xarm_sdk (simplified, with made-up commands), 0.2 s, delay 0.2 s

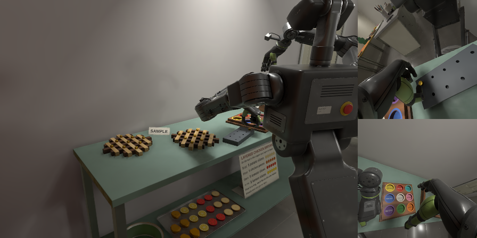R 463 -105 328, 1 0 -100, 100 0 1, 96, tips 15 -12 123, 21 106 124, 4 106 125, -13 107 122, -28 104 102. L 404 7 41, 1 1 -100, 78 63 1, 14, tips 17 -27 107, 17 -67 108, 6 -44 74, -10 -40 66, -21 -39 59. Base. Camera -663 638 484, 92 -21 -32, -22 -98 0
right.set_servo_cartesian([463.3, -104.6, 328.0, 179.7, 0.1, 90.0])
right.set_gripper_position(850)
right.move_thumb(15.0, -12.0, 123.1)
right.move_index(21.1, 105.6, 124.2)
right.move_middle(4.0, 106.3, 125.3)
right.move_ring(-12.5, 106.7, 121.6)
right.move_little(-28.1, 104.4, 102.2)
left.set_servo_cartesian([404.4, 7.1, 40.8, 179.3, -0.1, 128.8])
left.set_gripper_position(124)
left.move_thumb(17.3, -26.6, 106.5)
left.move_index(17.4, -67.5, 108.0)
left.move_middle(6.5, -43.6, 74.1)
left.move_ring(-9.8, -40.0, 65.8)
left.move_little(-21.3, -38.8, 59.4)
base.move(0.0, 0.0, 0.0)

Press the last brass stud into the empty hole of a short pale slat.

right.set_servo_cartesian([463.3, -104.9, 327.9, 179.7, 0.1, 90.0])
right.move_thumb(14.9, -12.0, 123.1)
left.set_servo_cartesian([406.0, 4.9, 24.2, 179.7, 0.1, 128.8])
left.set_gripper_position(120)
left.move_thumb(18.0, -26.8, 106.7)
left.move_middle(6.5, -43.6, 74.2)
left.move_ring(-9.8, -39.9, 65.8)
left.move_little(-21.1, -38.8, 59.5)
